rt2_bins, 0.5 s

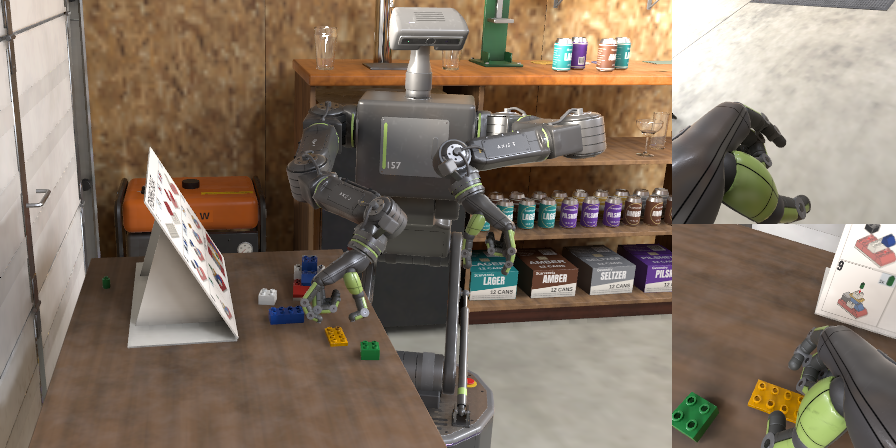R 712 -97 769, 42 12 -90, 31 -95 1, 29, tips 16 16 107, 16 78 108, 6 43 74, -10 40 66, -22 39 59. L 551 170 843, 32 -9 -94, -25 -97 1, 37, tips 15 -11 125, 15 -83 125, 6 -43 74, -10 -40 66, -21 -39 59. Base. Camera 2023 77 1382, -94 -13 -31, -14 99 2

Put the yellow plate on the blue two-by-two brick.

0 129 131 109 128 128 130 178 128 128 128 128 128 128 128 128 128 128 128 128 128 128 128 128 128 128 128 128 128 156 128 128 128 128 128 128 128 128 128 128 128 128 128 128 128 128 128 128
